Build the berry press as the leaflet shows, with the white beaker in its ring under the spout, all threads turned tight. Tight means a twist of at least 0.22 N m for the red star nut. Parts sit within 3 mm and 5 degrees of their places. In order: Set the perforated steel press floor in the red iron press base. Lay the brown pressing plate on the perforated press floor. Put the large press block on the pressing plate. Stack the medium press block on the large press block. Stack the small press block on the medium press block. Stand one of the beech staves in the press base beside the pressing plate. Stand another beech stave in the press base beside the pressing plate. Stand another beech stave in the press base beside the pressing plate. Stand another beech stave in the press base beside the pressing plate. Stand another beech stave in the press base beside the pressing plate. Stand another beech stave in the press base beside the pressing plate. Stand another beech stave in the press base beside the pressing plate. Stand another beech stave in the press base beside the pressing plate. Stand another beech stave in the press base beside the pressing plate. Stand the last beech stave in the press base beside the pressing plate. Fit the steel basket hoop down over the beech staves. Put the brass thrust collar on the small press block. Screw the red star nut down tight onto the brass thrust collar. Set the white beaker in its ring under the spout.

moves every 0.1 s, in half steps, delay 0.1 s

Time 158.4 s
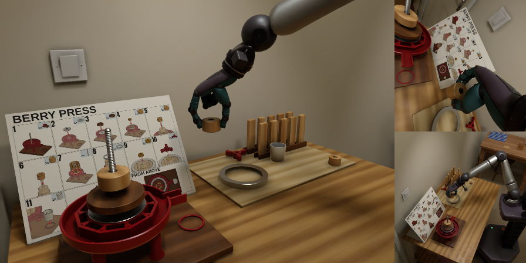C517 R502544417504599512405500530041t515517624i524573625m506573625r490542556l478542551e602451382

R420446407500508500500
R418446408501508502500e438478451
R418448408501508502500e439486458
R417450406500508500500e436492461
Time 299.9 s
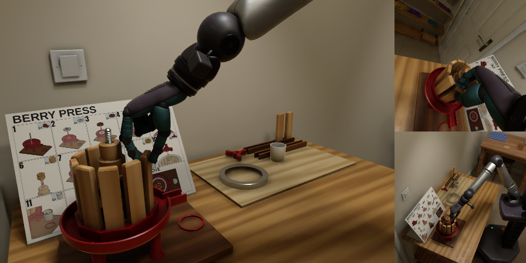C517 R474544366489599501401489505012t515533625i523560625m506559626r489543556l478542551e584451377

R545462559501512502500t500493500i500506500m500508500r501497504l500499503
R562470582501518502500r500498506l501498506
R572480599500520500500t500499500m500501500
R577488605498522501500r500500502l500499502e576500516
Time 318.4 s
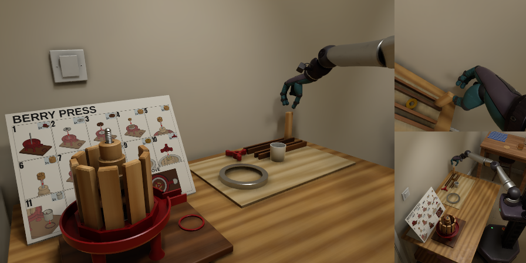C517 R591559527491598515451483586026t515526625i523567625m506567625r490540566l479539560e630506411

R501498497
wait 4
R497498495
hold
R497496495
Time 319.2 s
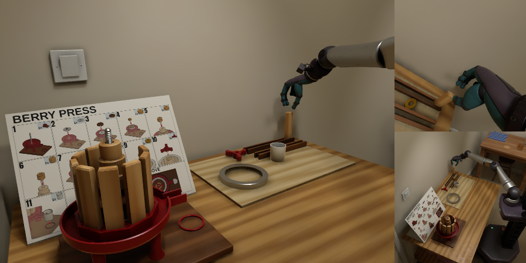C517 R591559527491598515451483585026t515526625i523567625m506567625r490540566l479539560e630506411

R500496496
hold
hold
hold
R501506497
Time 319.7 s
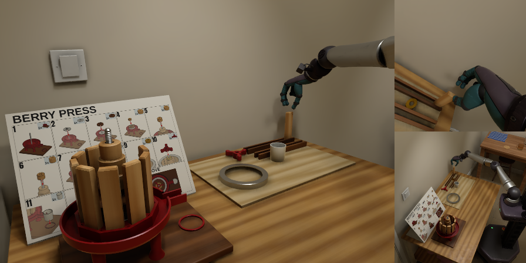C517 R591559527491598515451483586026t515526625i523567625m506567625r490540566l479539560e630506411

R501518497
R500532496
R500540496
R500538496
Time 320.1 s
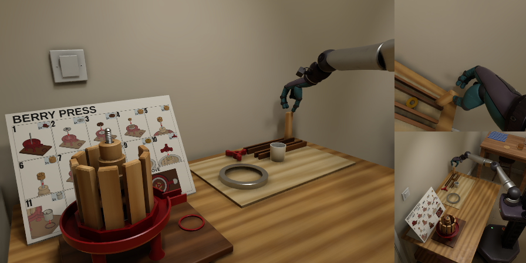C517 R591564527491598515451483586026t515526625i523567625m506567625r490540566l479539560e630508411

R500528496
R500516496
hold
hold
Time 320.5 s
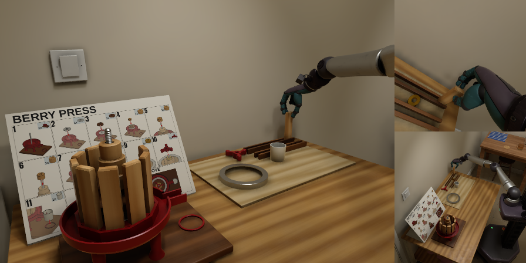C517 R591568527491598515451483586026t515526625i523567625m506567625r490540566l479539560e631510411

hold
Rt500506500i500496500m500495500
hold
Ri500496500m500495500
Rt500505500i500496500m500495500
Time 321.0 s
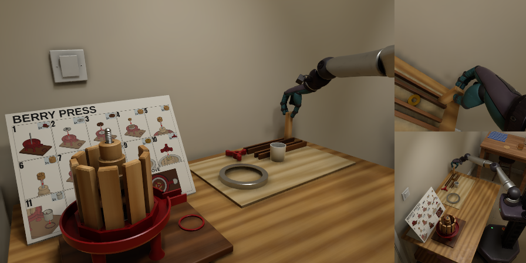C517 R591568527491598515451483586016t515532625i523563625m506562625r490540566l479539560e631510411

Rt500505500i500496500m500495500
Rt500505500i500496500m500495500
Rt500502500i500495500m500498500
Rt500502499i500499500
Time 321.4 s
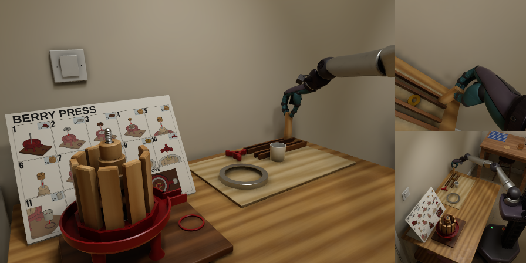C517 R591568527491598515451483586010t515534625i524559626m506559626r490540566l479539560e631510411

Rt501510497i500497499m500496498r500500499l500500499
Rt501518494i499495497m499492496r500500497l500500497
R501496497t502522492i498491497m499490495l501500497
R501482497t502520492r500500497e501502502
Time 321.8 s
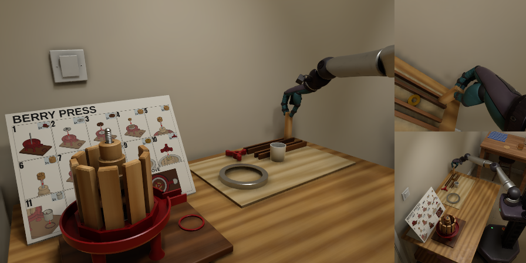C517 R591568527491598515451483586007t515537624i523559625m506558625r490540564l479539557e631510411

R501466497i499491497m500490495r500500497l501501497
R500450496i499490496
R496440491500498500500r500500497
R480438476500490500500i498491497r500501497l500500498
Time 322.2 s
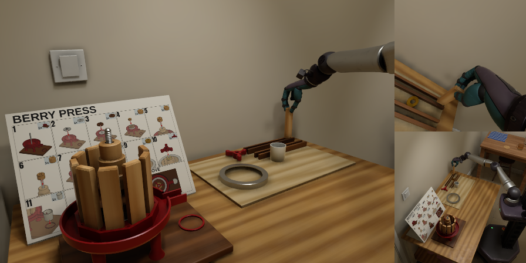C517 R591561527491598515451483585007t515536624i524558625m507558625r490540561l479540554e631507411

R465442457500480500500
R446448435500468500500r500501497l500500498
R435452420500462500500
R423456408500456500500
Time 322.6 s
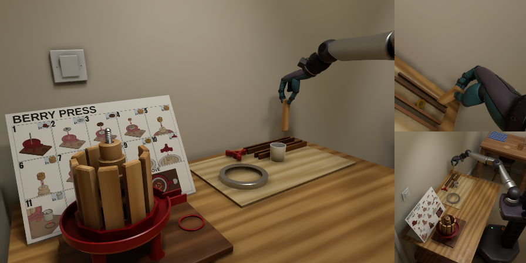C517 R581550515489598513435483574007t516537624i523559625m507558625r490541557l479540552e637499408

R418460403500454500500r500501499l500501499e530478484
R415464401500454500500e523484487
R415466401500456500500e517488490
R414470399497456499500t501519493r500501499l500501499
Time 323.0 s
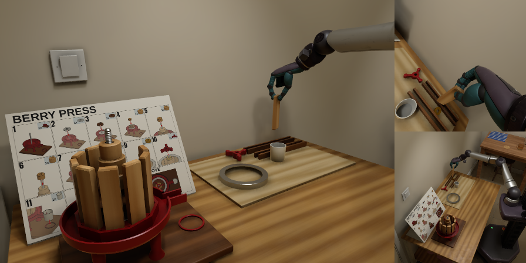C517 R568545501486598511419483557007t516537624i523559625m507558625r490542557l478541551e642495405

R414472399497456499500
R414474399498456501500
R414474399500458500500
R414476399500458500500e486496504
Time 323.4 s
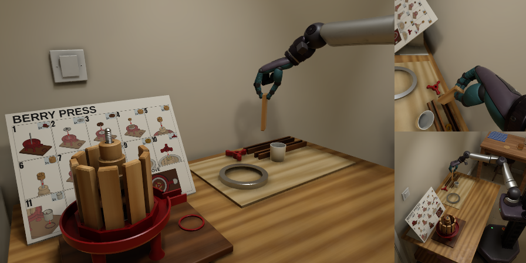C517 R550540481485599506406484531007t515536624i523559625m507558625r490542556l478542551e641492404

R414476399499458498500e479500507
R414478399497458499500
R414478399498458501500
R414480399500458500500
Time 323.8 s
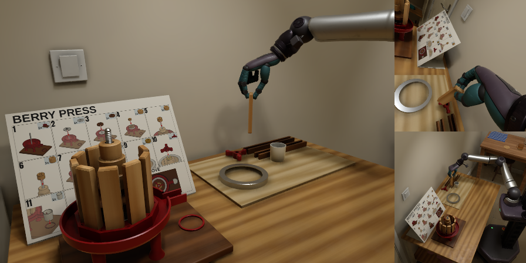C517 R537537465485599502402484509007t515536624i523559625m507558625r490542556l478542551e637492405

R411480398500458500500
R412482400499458498500e448500515
R412484400500458500500e442506518
R414484399500458500500e438510518
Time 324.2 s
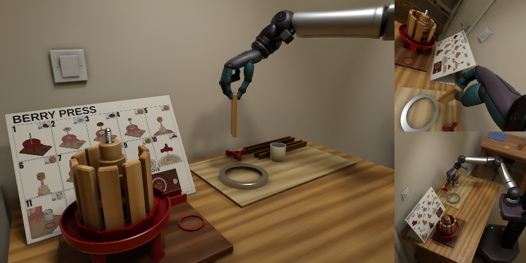C517 R521534448485599498403485483007t515536624i523559625m507558625r490542556l478542551e628491408

R414486399500458500500
R414484399500458500500
R412486400500458500500
R413488397500456500500
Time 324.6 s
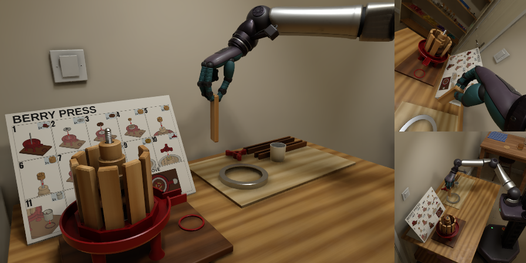C517 R505532430486599494410485459007t515536624i523559625m507558625r490542556l478542551e615492410

R413490397500456500500e401508504
R413490397500456500500e392510499
R412492400502456499500e387514493
R412494400502456499500e381514484
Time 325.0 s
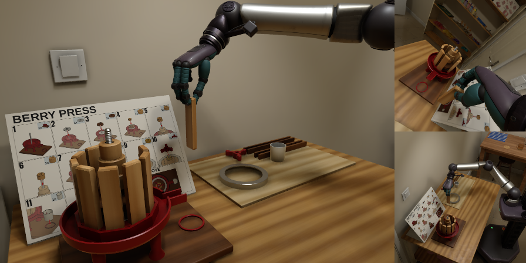C517 R490530412489599491425486436007t515536624i523559625m507558625r490542556l478542551e597493410

R414496399502456499500e376514475
R417498401500456500500e372516466
R422502406500456500500
R432508419500460500500
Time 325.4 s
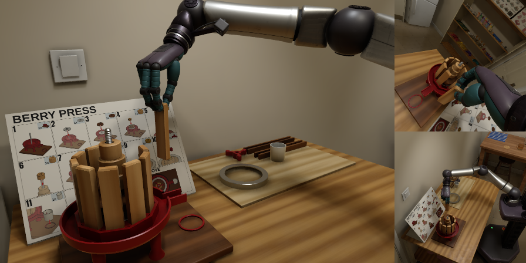C517 R475530395492599489445486418007t515536624i523559625m507558625r490542556l478542551e576496405

R445512433502464499500
R463522453502476499500
R478532471
R492538486
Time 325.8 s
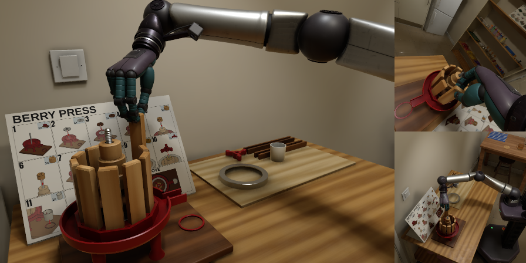C517 R466534385495599489459487409007t515536624i523559625m507558625r490542556l478542551e562498398

R497534495
R501520497
hold
hold
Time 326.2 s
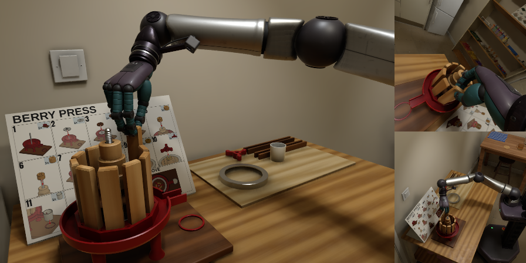C517 R465539385495599489459487409007t515536624i523559625m507558625r490542556l478542551e562500399

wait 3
R505498502
hold
R505498502
hold
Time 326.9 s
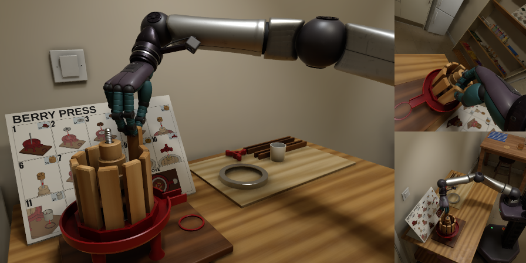C517 R466539385494599489459487409007t515536624i523559625m507558625r490542556l478542551e562500399

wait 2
R501500497498498501500
R497502495497496499500
R494504492
R493506490497496497500
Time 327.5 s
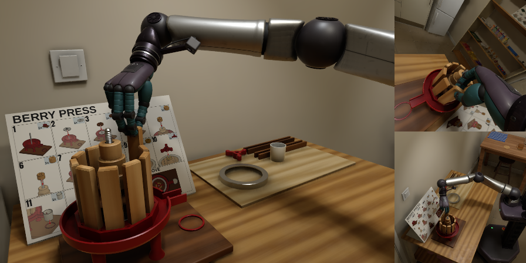C517 R465539384495599487461486409007t515536624i523559625m507558625r490542556l478542551e561501398

R495506489497496497500
R497508493
R500510496
R502510499
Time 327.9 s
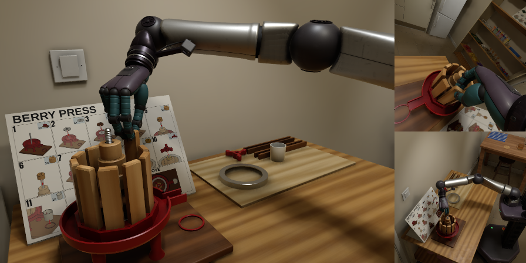C517 R464541383497599486462485409007t515536624i523559625m507558625r490542556l478542551e558502397

R504512500
R503512501
R503512501
R502512499
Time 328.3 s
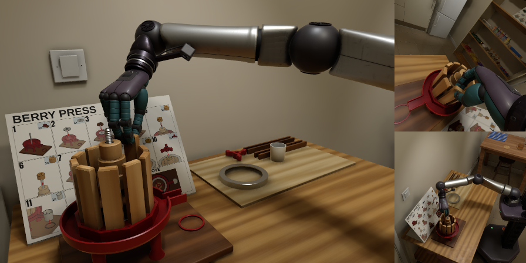C517 R464543383497599486462486409007t515536624i523559625m507558625r490542556l478542551e558503397

R504512498
R504512498
R504512500
R502512499
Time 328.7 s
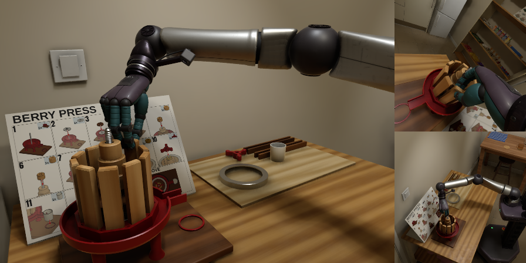C517 R464545383497599486462486409007t515536624i523559625m507558625r490542556l478542551e559504397

R502510499e494516501
hold
hold
hold
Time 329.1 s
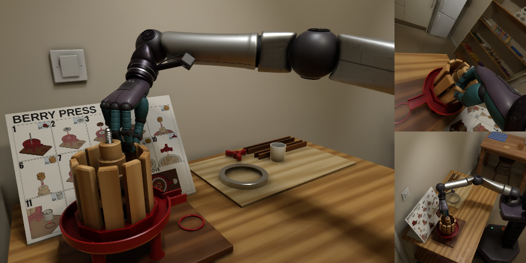C517 R464547383497599486462486409007t515536624i523559625m507558625r490542556l478542551e559506398

hold
R502502499t500511497i500495498m499495498
Rt500501500i500499500m500499500
R504488500t500498500i500502500m500502500
R505472502t500496500i500504500m500504500
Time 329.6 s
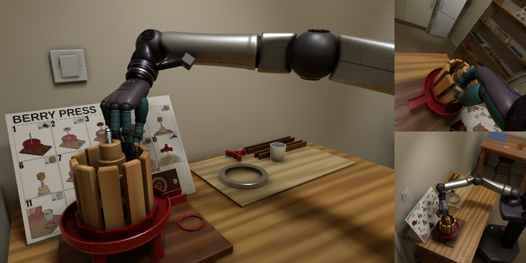C517 R464546383497599486462486409011t515534625i523560625m507559625r490542556l478542551e559506398

R512460508500504500500t500491500i500510500m500509500r500499502l500499501
R523460516502508499500t500482499i500518500m500517500r500499504l500499504
R539472533502520499500t500485500i500513500m500514500r500498507l501498506
R558488550504530498500r500499506l500500504
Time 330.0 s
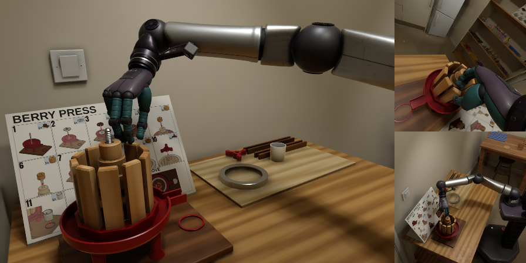C517 R467541386496599487458487410039t515520624i523575625m507574625r490541560l478540554e563502400

R575506567504540498500t500497500l500500502
R585520575503544497500r500500503l500500502e624490551
R592532581503546497500e624494544
R594538585504546494500r500500502e625498533
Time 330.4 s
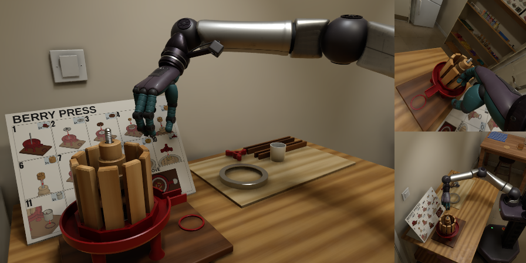C517 R481543399495599490436489424044t515517624i524576625m506576625r490540565l478540557e584499409

R596546584504546494500l500500501
R593550583502546495500
R593554583502544495500l501500501
R591556584502544495500l501499502
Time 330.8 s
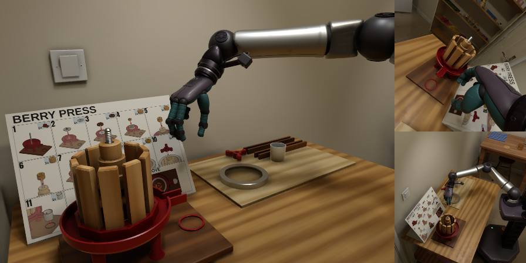C517 R497552414496600493417493445044t515517624i524576625m506576625r490540566l478540558e605498412

R590558582502544495500l501499501e588502499
R590562580502544495500e584508497
R589566578502544495500e574508494
R586568577502544495500e565506492
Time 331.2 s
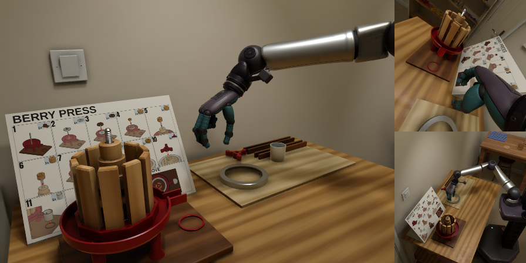C517 R513563429498600495405497469044t515517624i524576625m506576625r490540566l479539559e621499411

R583570576501542493500e556508492
R576572571501542493500e549514493
R565568560500536496500e535512495
R551560545500530496500e524510495
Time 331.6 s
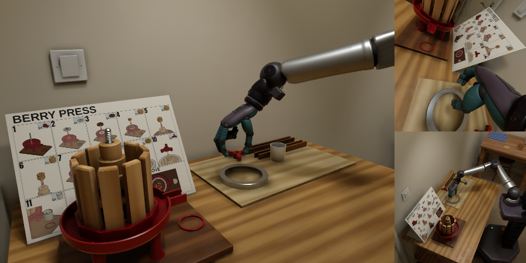C517 R527576442500600495400500494044t515517624i524576625m506576625r490540566l479539559e630501410

R533548529501520497500
R520536515
hold
R503508501
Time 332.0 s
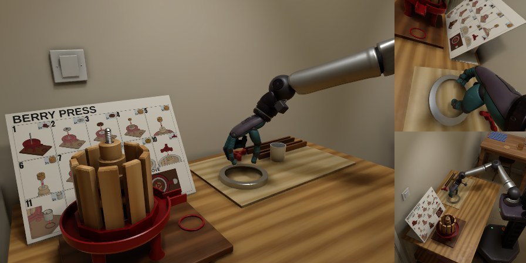C517 R532584446501600495400501503044t515517624i524576625m506576625r490540566l479539559e632503410

hold
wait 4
R500498496
R498498496
hold
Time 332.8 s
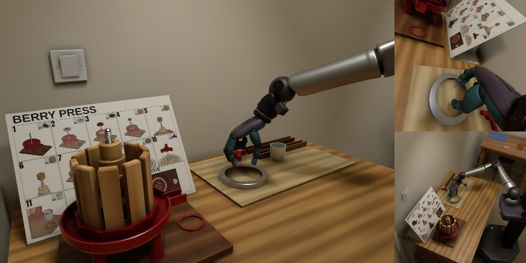C517 R531584446501600495400501503044t515517624i524576625m506576625r490540566l479539559e631503410

hold
Rt500499500i500502500
Rt500493501i500509502m500505501r499500503l500500501
Rt500483501i499519501m499515501r499502527l501498514
Rt500476500i498522500m498523501r497527551l499509538
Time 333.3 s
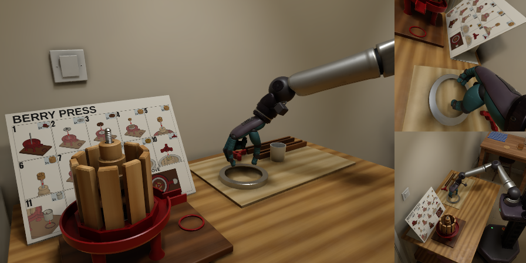C517 R531584446501600495400501503066t515507626i523590627m506585626r490538581l480537567e631503410

Rt500477498i498520498m498523500r495553552l494539547
Ri498512498m498517499r498564529l491566528
Rl492555507
Rr502518498l499528495
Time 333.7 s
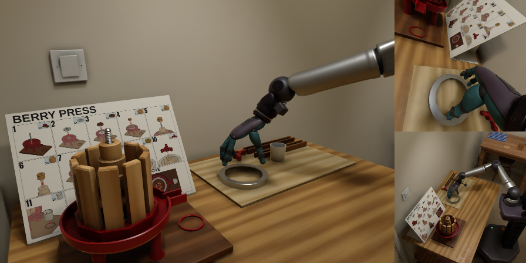C517 R531584446501600495400501503096t515488623i521605624m504606626r487603622l471599605e631503410

Rr501507499l501509496
R501500497t500515501i500486501m500489499r500490500l502495502
R501504497t500516501i500484501m500488499r500489500
R503510497t500515501m500489500l500493503
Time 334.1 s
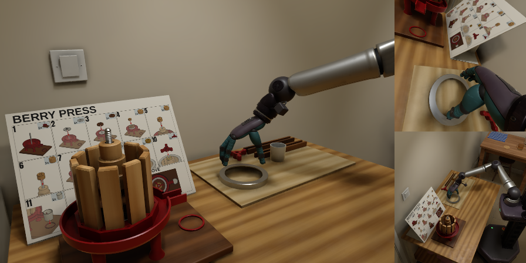C517 R531584446501600495400501503077t515502624i521591625m504596625r488595622l473596606e631503410

R503512497t500504500m500494500l500493503
R501514497t500502500i500498500m500494500r500496500
R500514496m500495500r500496500
R500518496t500505500i500498500m500500501r500496500
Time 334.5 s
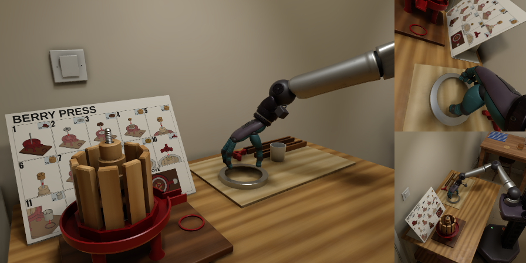C517 R531587445501600495400501503070t515504624i521589625m504590625r488591622l473591609e631505410

R501526497t500501500i500499500m500498500
R501532497
R499534498i500501500
R501528497
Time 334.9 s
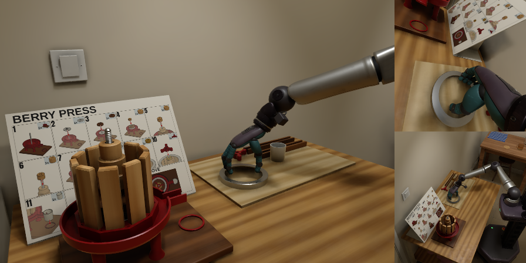C517 R531592445501600495400501503067t515506624i521588625m504588625r488589622l473590609e630507411

R501516497
R501506497500500500500
hold
hold
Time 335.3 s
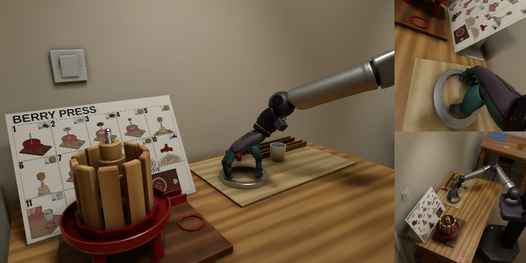C517 R531595445501600495400501503068t515506624i521588625m504588625r488589622l473590609e630509411

hold
Rt500490500i500499501m500499500r500510500
Rt501485500i501515498r499515498
Rt501485499r499515498
Rt501484496i501515497r499515497
Rt503477492i501513496r498515497
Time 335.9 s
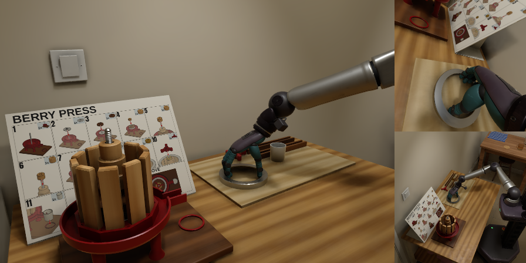C517 R532595445501600495400501503078t515500626i521598625m504588625r488597622l473590609e630509411

Rt505470488i501515495r497515496
Rt508470489r496515496
Rt505470489i502515495r495515496
Rt500469488
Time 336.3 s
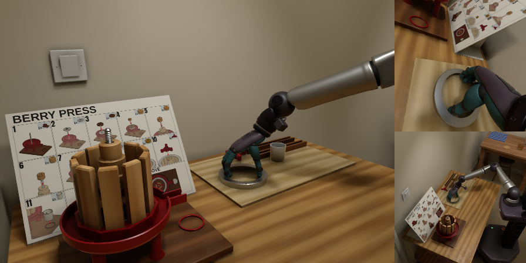C517 R531595445501600495400501503078t516500626i521599624m504588625r488597622l473590609e630509411

hold
hold
R502484499t500487496i501507498r499507499
R498468496499500498500t500485496i502507498
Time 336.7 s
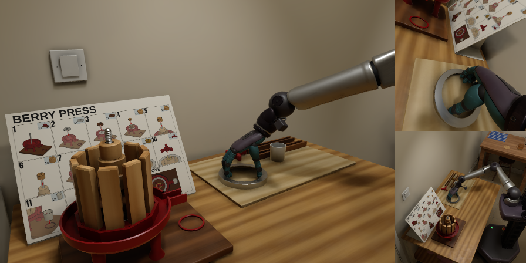C517 R532594445501600495400501503078t514499626i521598624m504588625r488597622l473590609e630509411

R490442487499498498500t500484496i503506499r498507499
R479422472499496498500e493456494
R463408458500492500500t500484495r497506499
R453402445500488500500t501484495r496506499
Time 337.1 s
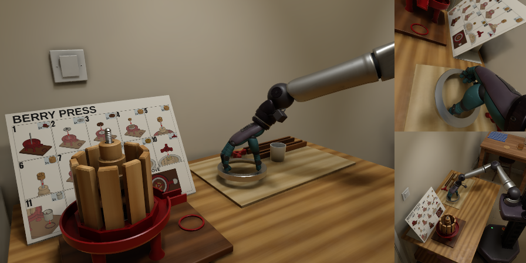C517 R528582442502600494400502501079t512499625i522598624m504588625r488596622l473590609e630501410

R444402435500488500500
R440404431500488500500
R436408428500488500500
R435410426500486500500e456454491
